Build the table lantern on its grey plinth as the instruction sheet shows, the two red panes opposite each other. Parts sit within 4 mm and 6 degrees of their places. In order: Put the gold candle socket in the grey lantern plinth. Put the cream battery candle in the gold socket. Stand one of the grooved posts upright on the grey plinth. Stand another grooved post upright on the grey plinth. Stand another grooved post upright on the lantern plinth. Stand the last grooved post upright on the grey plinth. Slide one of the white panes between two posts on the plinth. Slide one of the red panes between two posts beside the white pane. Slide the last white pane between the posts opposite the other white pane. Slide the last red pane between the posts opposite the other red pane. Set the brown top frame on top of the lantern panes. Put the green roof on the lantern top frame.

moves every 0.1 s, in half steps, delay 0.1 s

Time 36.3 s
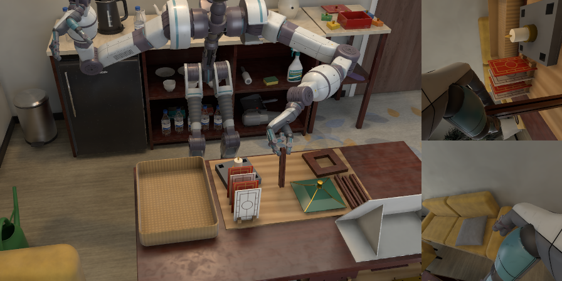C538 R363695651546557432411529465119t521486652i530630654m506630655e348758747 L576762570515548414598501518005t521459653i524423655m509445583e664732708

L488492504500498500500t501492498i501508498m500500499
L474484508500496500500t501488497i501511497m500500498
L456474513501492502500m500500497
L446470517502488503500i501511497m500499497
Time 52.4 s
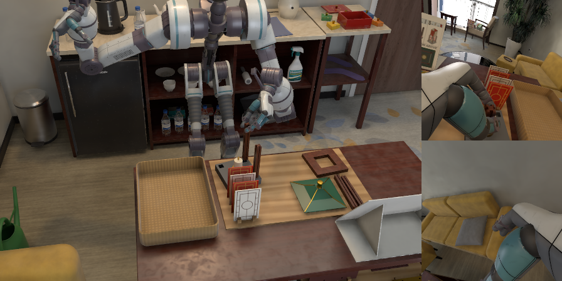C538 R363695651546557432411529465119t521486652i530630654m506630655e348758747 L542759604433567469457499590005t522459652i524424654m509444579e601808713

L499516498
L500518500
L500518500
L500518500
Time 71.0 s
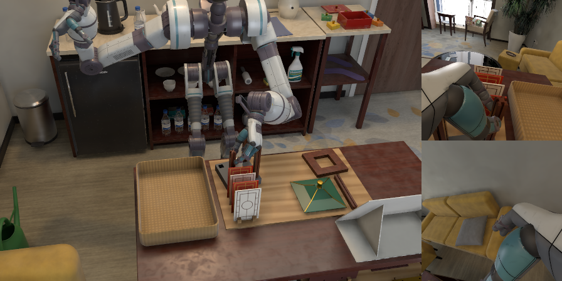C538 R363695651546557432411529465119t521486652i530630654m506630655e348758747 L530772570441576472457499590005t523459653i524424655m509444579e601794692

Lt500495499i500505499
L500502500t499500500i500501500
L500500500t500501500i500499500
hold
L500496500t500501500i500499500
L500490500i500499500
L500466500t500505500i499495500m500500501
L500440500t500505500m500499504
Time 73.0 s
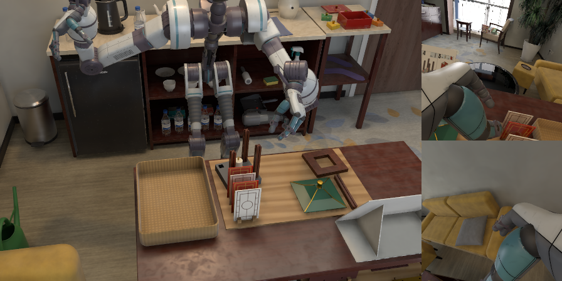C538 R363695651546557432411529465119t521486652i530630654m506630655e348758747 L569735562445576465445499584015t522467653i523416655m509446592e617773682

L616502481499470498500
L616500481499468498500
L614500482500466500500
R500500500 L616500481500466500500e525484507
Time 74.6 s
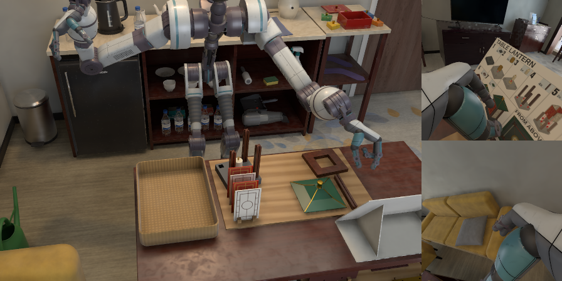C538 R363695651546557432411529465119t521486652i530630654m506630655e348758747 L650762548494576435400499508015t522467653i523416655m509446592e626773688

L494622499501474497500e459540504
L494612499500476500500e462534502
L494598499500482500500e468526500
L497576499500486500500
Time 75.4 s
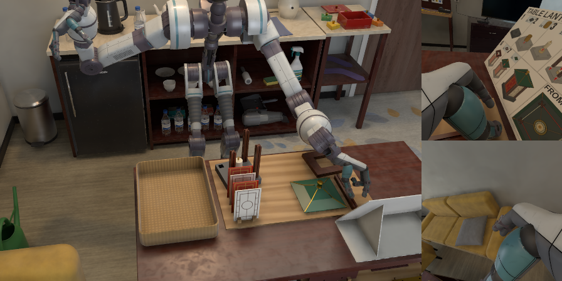C538 R363695651546557432411529465119t521486652i530630654m506630655e348758747 L650796548510576435401500484015t522467653i523416655m509446592e615784690

hold
L493518497
L488534496
L489544498
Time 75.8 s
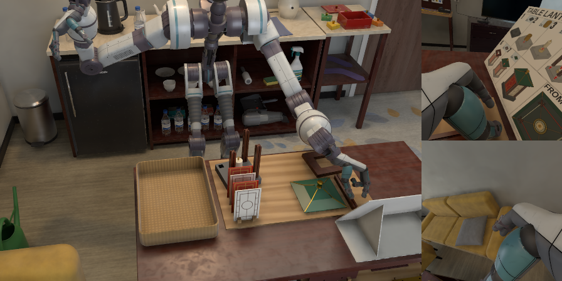C538 R363695651546557432411529465119t521486652i530630654m506630655e348758747 L650798547510576436401500484015t522467653i523416655m509446592e615784690

L494534499
L506524501
L511514502t500499500i500503500
L512510504
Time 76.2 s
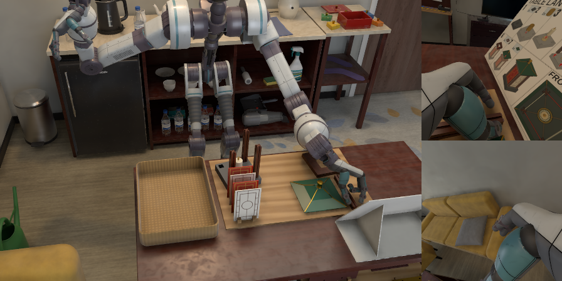C538 R363695651546557432411529465119t521486652i530630654m506630655e348758747 L649805547510576436401500484015t522467653i523416655m509446592e613786690

L504512502t500496499i500505499m500500498
Lt500495499i500505499m500501496
hold
Lm500500496
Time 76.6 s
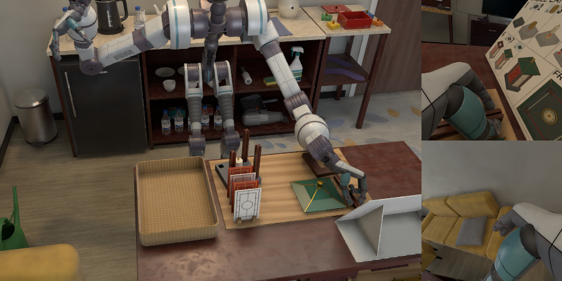C538 R363695651546557432411529465119t521486652i530630654m506630655e348758747 L650806548510576436401500484008t522463652i523422654m509446589e613787691

Lt500498500m500500496
hold
L500490500t500498500i500502500m500499497
L500470500t500498500e509490496
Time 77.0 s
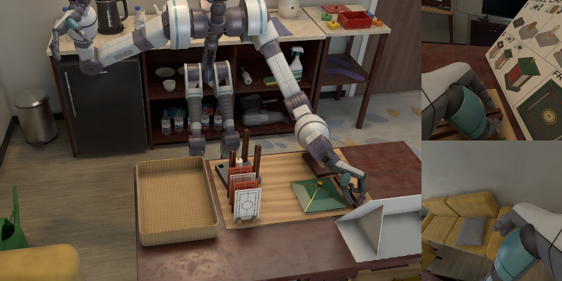C538 R363695651546557432411529465119t521486652i530630654m506630655e348758747 L650806548510576436401500484007t522462652i524423654m509446585e613787691

L500446500t500497500i500503499e513484491
L500426500e513478486
L500416500i500503499e510476483
L500408500t500497499e512472482
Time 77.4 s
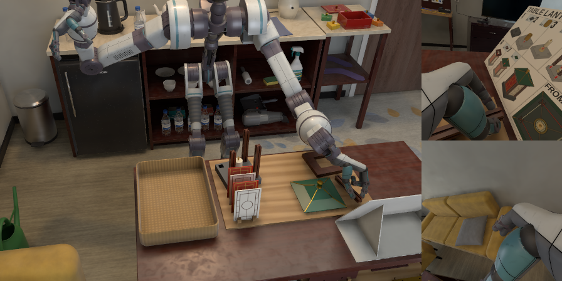C538 R363695651546557432411529465119t521486652i530630654m506630655e348758747 L650795548510576435401500484007t521461653i524424654m509445584e615784690

L501410502500498500500e511472480
L503408501e510470479
L502410499e508470480
L500414500e508468480
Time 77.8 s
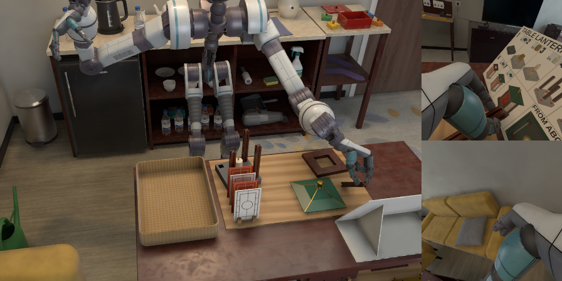C538 R363695651546557432411529465119t521486652i530630654m506630655e348758747 L650777548511575435401500483006t521461653i524424654m509445584e617778686

L498426501497500499500e506474484
L500440500e505478487
L499464498
L499482498
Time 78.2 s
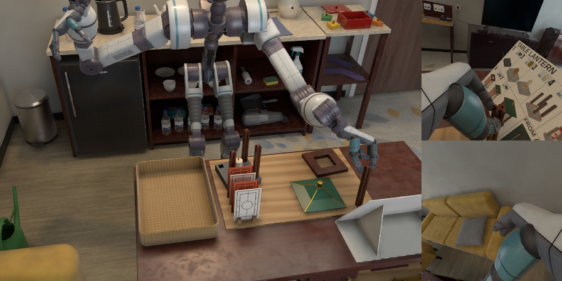C538 R363695651546557432411529465119t521486652i530630654m506630655e348758747 L650763548511574434401500483006t521461653i524424654m509445584e618773682

hold
L500500500
hold
L501496502t501496499i500504499
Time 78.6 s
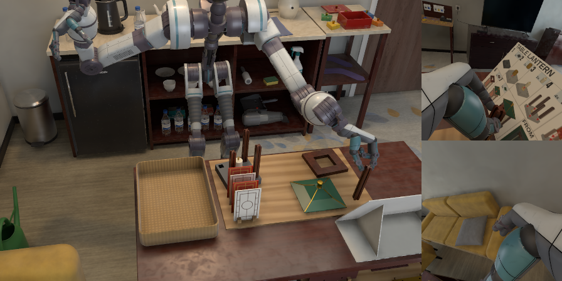C538 R363695651546557432411529465119t521486652i530630654m506630655e348758747 L650761547511575434401500483006t521461653i524424654m509445584e618772682

L501476502500504500500t501492498i501508498m500500499
L501450502500506500500t502490498i502509498m500499497
L503424501498510501500
L500410500498512501500i501509498m500499497e517462486
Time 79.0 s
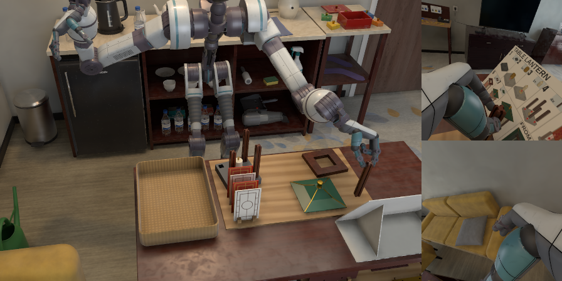C538 R363695651546557432411529465119t521486652i530630654m506630655e348758747 L650755548509575434401500486005t522460653i524424654m509445581e619771681

L498396501498514501500t501490497i501510497e520454484
L493388505498516501500i501511497e519450482
L484386509498518501500e516452481
L470388513498520501500
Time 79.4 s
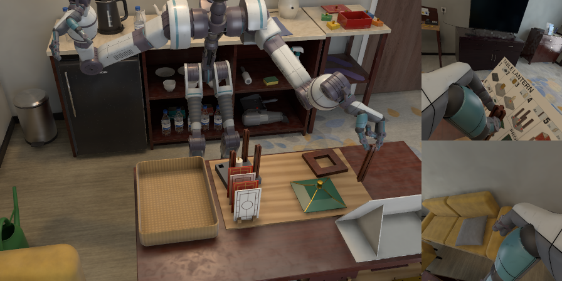C538 R363695651546557432411529465119t521486652i530630654m506630655e348758747 L649734548502574432400499496005t522460653i524424655m509444579e622762678

L450400520498520501500
L433410527497520502500
L417432531498522504500
L407450535498524504500e492502496
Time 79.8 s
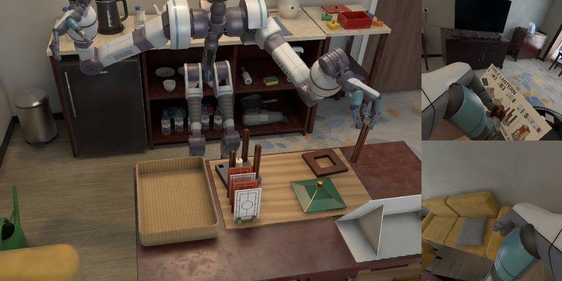C538 R363695651546557432411529465119t521486652i530630654m506630655e348758747 L638715552492572432400498510005t521460653i524425655m509444579e623755674

L400472538497524502500e491514501
L395486541497524502500e486524505
L392496541498524501500e478530503
L391498539499526503500e477530501
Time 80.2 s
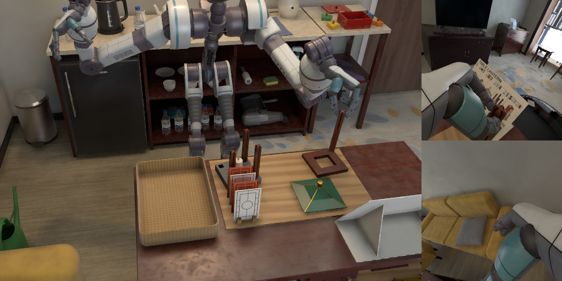C538 R363695651546557432411529465119t521486652i530630654m506630655e348758747 L617709560480571432403497526005t521460653i524425655m509444579e621758674

L391504539499526503500e474530501
L391504539498526504500e473530499
L391502539498526504500e470528499
L391504539498526504500e467526498
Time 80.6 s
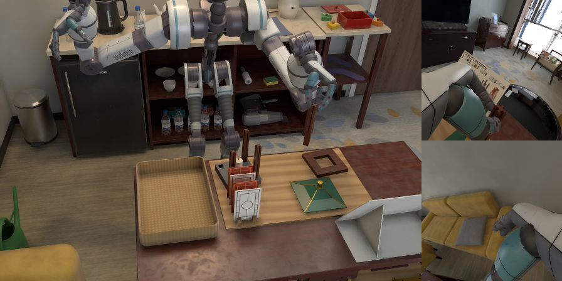C538 R363695651546558432411529465119t521486652i530630654m506630655e348758747 L595709568468569436409497542005t521460653i524425655m509444579e616764674

L391500539497526502500e466522497
L391504539498528501500e463522496
L391502539499526503500e461520493
L391500539498526504500e460518491
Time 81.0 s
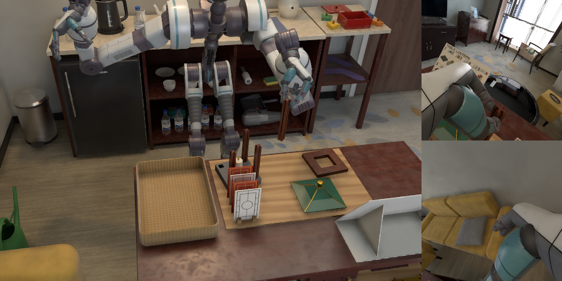C538 R363695651546557432411529465119t521486652i530630654m506630655e348758747 L573709576456568441418497558005t521460653i524425655m509444579e609769674

L390502537498526504500e458518492
L390504537497526502500t502489497m500500499e479508495
L392510538498524501500e496502501
L395522538499524503500e489512502
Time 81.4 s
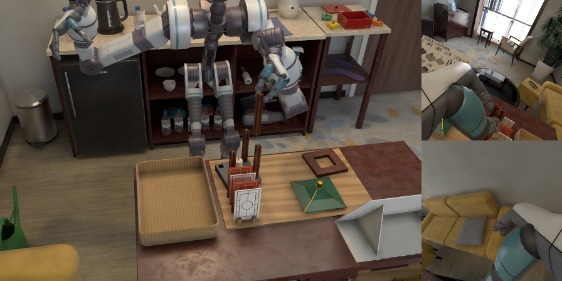C538 R363695651546558432411529465119t521486652i530630654m506630655e348758747 L550709585445566448429497571005t521460653i524425655m509444579e602772673

L400536535498524504500e496520512
L405554531498524504500e509528523
L422572527497522502500e509542538
L437590522498520501500e501562550
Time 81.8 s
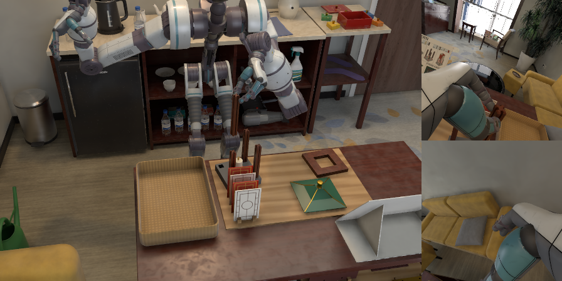C538 R363695651546557432411529465119t521486652i530630654m506630655e348758747 L530717592437564456441497581005t522460653i524425655m509444578e602775675

L457606515499520503500e503574564
L471608508499518503500e511570572
L485604503499516503500e517562574
L496590501498512501500e518550565
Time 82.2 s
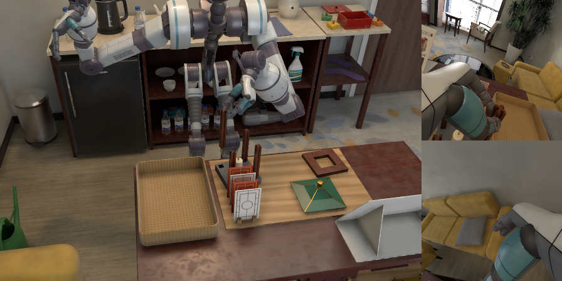C538 R363695651546557432411529465119t521486652i530630654m506630655e348758747 L521737595431564464452497588005t522460653i524425655m509444578e603787686

L500574500498510501500e516540555
L502556499498508501500e512528543
L502536499e509518528
L502526499
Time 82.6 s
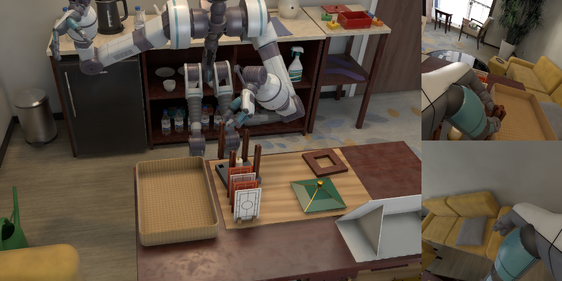C538 R363695651546557432411529465119t521486652i530630654m506630655e348758747 L521751595429563468458498591005t522460653i524425655m509444578e606795697

L500518500498502501500
L500516500
L500514500
L500512500
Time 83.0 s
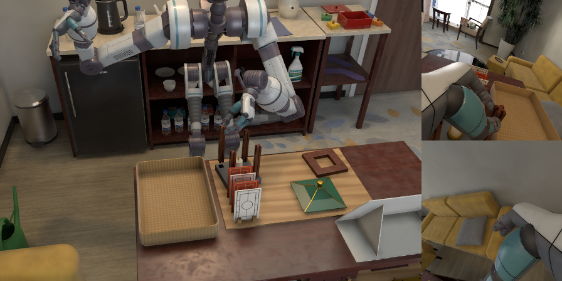C538 R363695651546557432411529465119t521486652i530630654m506630655e348758747 L521755595428562469459498591005t522460653i524425655m509444578e607798700

L500512500
L500512500
hold
hold
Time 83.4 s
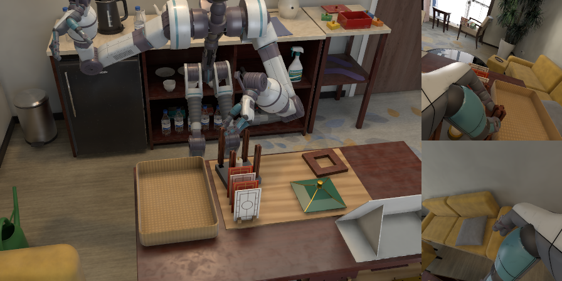C538 R363695651546557432411529465119t521486652i530630654m506630655e348758747 L521757595428562469459498591005t522460653i524425655m509444578e607799702

hold
L502504499
L503508498500498500500
L503514498
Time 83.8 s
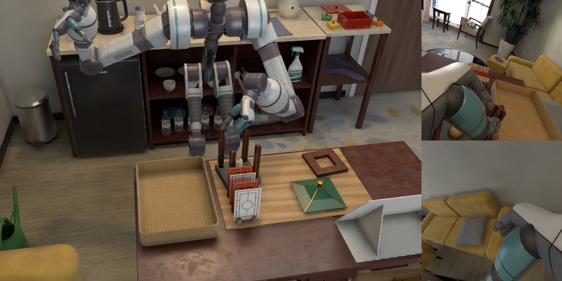C538 R363695651546557432411529465119t521486652i530630654m506630655e348758747 L521758595428562469459498591005t522460653i524425655m509444578e607799702

L502516499
L502516499
L501516502
L501516502
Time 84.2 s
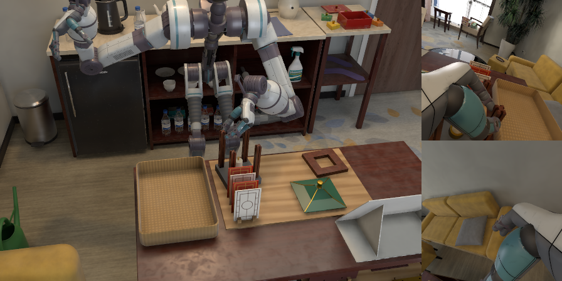C538 R363695651546557432411529465119t521486652i530630654m506630655e348758747 L521761595428562468458498591005t522460653i524425655m509444578e607800704

L498516501
L498516501
L497518502499500498500
L498518504
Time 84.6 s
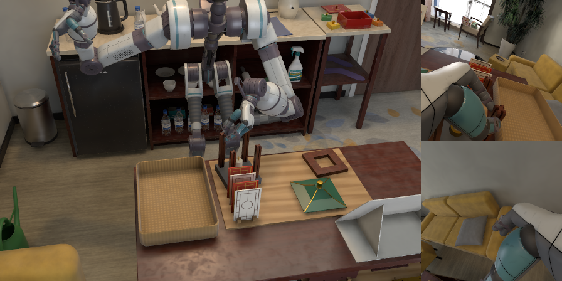C538 R363695651546557432411529465119t521486652i530630654m506630655e348758747 L521764595429562468458498591005t522460653i524425655m509444578e607802706

L498516504499500498500
L499510503
L500504500
Le506498501
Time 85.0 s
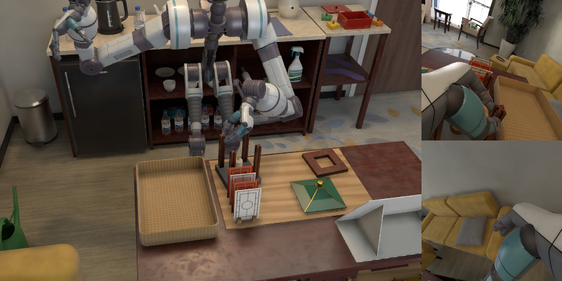C538 R363695651546557432411529465119t521486652i530630654m506630655e348758747 L521767596429563467458500591005t522460653i524425655m509444578e607803708

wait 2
Lt501495499i501505499
Lt499500500i500501500
L499500498t500501500i500499500
L499498498
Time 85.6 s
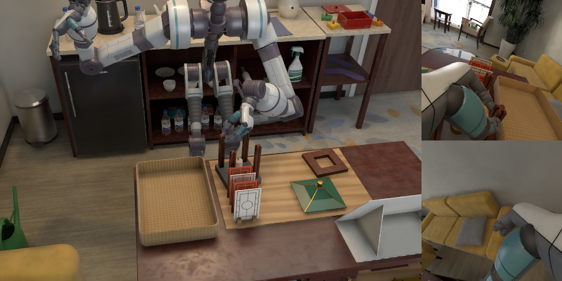C538 R363695651546557432411529465119t521486652i530630654m506630655e348758747 L521767596429563468458500591007t522461653i524424655m509444578e608803708

L500496500t500501500i500499500
L500490500i500499500
L502466499t500505500i499495500m500500501
L503440491i499495500m500500502
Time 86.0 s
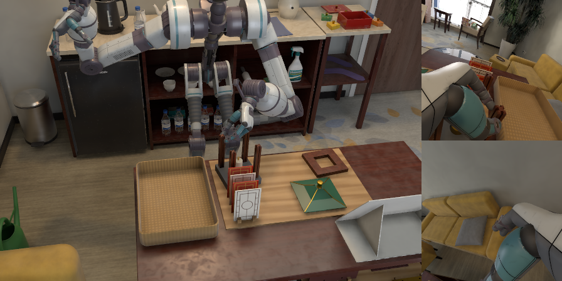C538 R363695651546557432411529465119t521486652i530630654m506630655e348758747 L521765596429563468458499591009t522462653i524422655m509444578e607802708

L511428463499504498500m500500507
L519434436501506497500i500498500m499499508e510444430
L525452420502508499500t500501500m500504507e513444438
L525470427500506500500m500502506
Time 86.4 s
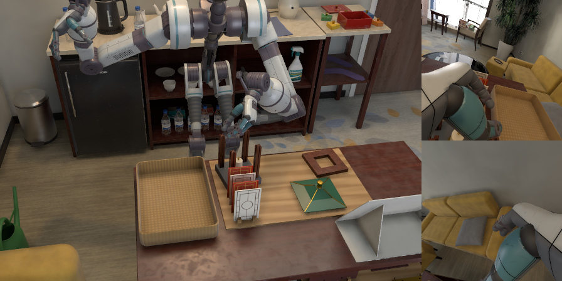C538 R363695651546557432411529465119t521486652i530630654m506630655e348758747 L523752587429563469461500592016t522467653i523417655m509444586e607795697

L515488455500504500500m500501505
Lm500500503
Lm500499502
L498500501
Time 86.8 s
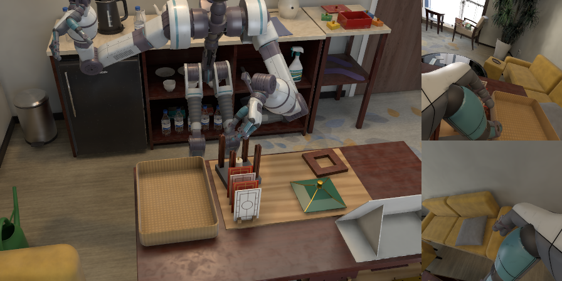C538 R363695651546557432411529465119t521486652i530630654m506630655e348758747 L526750579428564472463499593015t522467653i523417655m509447592e608789691

hold
hold
hold
Lt499505501i500493501m499500505
Lt499519503i502479503m499498524
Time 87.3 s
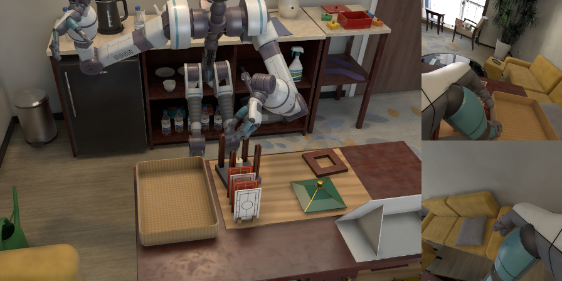C538 R363695651546557432411529465119t521486652i530630654m506630655e348758747 L526750579428563471463500593016t522467653i523417655m509446592e608789691

Lt500534501i505467501m498473550
Lt501536499i508470499m500434553
Li507476496m502437532
Lt500514497i506487497m503460508
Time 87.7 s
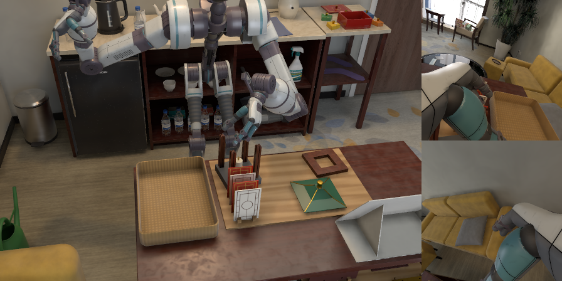C538 R363695651546557432411529465119t521486652i530630654m506630655e348758747 L526750579428563471463500593079t521499655i528383657m506417646e608789691

Li503494498m501480500
hold
hold
Lt500501500
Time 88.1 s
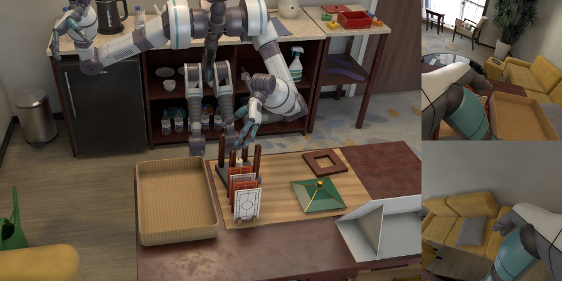C538 R363695651546557432411529465119t521486652i530630654m506630655e348758747 L526750579428563471463500593119t521513652i533373655m509371655e608789691

hold
hold
L503502493t500498501i501500500m500502500
L504502485t500495502i500503500m500505500
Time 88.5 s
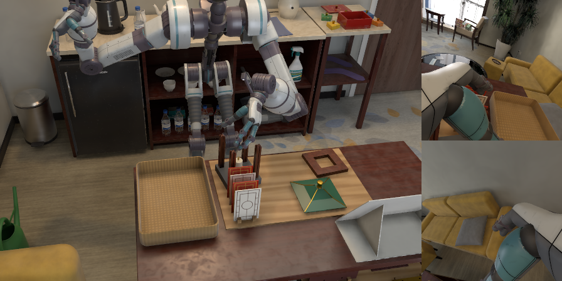C538 R363695651546557432411529465119t521486652i530630654m506630655e348758747 L526750579428563471463500593119t521514652i533374655m509370655e608789691

L507504478500502500500t500492502i500506500m500509500
L506504477t500490501i500507499m500510500
L509504474500502500500t500489500m500510500
L508502473i500505499m500510500
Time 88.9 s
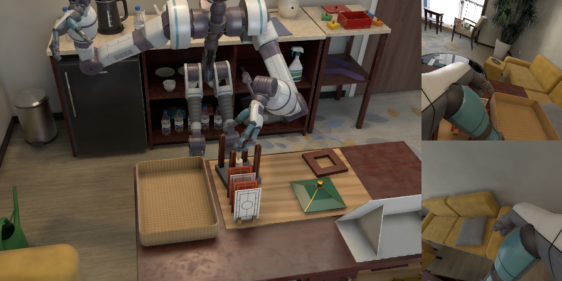C538 R363695651546557432411529465119t521486652i530630654m506630655e348758747 L527751575428563472464500593102t521504654i533384655m509380655e608788690

L510504469500502500500i500507500m500511500
L511506466500504500500t500498499i500509500m500511500
L513506462t500494500i500510500m500511500
L513504462499502498500t500491500i500510500m500510500
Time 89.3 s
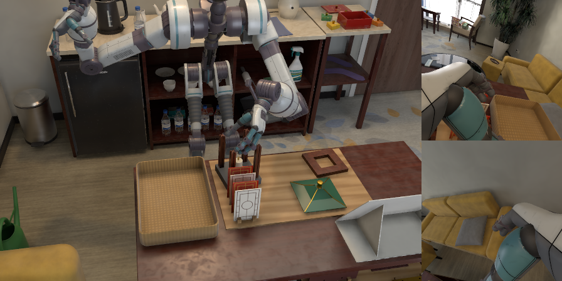C538 R363695651546557432411529465119t521486652i530630654m506630655e348758747 L529752569427564474466500594083t522497654i533393655m509394655e608786688

L513504462499504498500t500490500i500510500m500511500
L512504460500504500500t500490500i500511500m500511500
L513506459500504500500t500490500i500511500m500511500
L512506460t500490500i500511500m500510500
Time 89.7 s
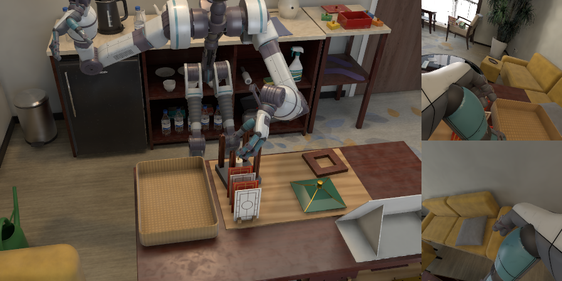C538 R363695651546557432411529465119t521486652i530630654m506630655e348758747 L531752561427564476469500595057t522485654i533406655m509408655e607783684

L513506462500502500500t500490500i500510500m500510500
L512506460500504500500t500490500i500510500m500511500
L513504459499504498500t500489500m500506500e501476480
L512506460500504500500t500489500i500507500m500505500
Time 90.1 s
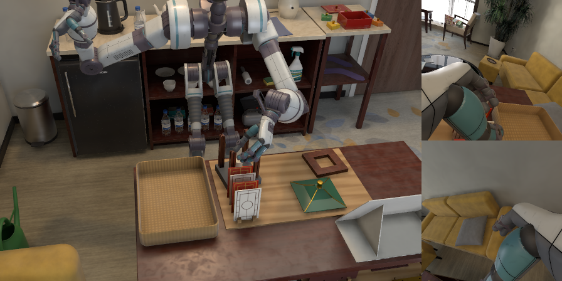C538 R363695651546557432411529465119t521486652i530630654m506630655e348758747 L534754553426564478471500596031t522472654i533420655m509422655e606780681

L513508462502504499500t500489500
L512508460t500497499i500504499m500503499
L512508460499504498500t500499499i500501499m500501499
L512510460499504498500t500497500
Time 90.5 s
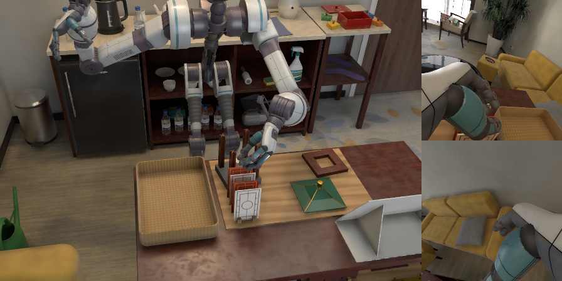C538 R363695651546557432411529465119t521486652i530630654m506630655e348758747 L536755545426565481474499597016t522462653i533426655m509425654e605775677

L513510462500504500500t500495500i500501500m500501500
L513510462500502500500t500491498i500504499m500503499
L513510462500502500500t499499500i500499500m500499500
L511514463499502498500
